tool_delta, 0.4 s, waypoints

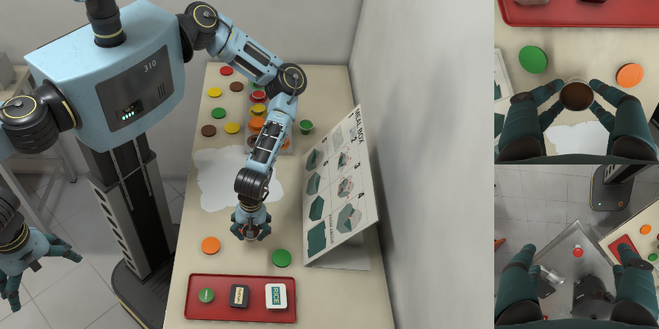R -393 762 364, 0 100 0, 66 0 75, 112, tips 19 -66 131, 19 66 131, -19 66 131, -19 -66 131. L 13 1051 636, 1 100 -1, -100 1 4, 34, tips 19 25 131, 19 -26 131, -19 -26 131, -19 26 131. Base. Camera 1134, 0 76 64, 100 0 0

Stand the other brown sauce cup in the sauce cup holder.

R501502499500500500500 L343496494499499500485t500496499i500507498m500508499r500491498 B500500500
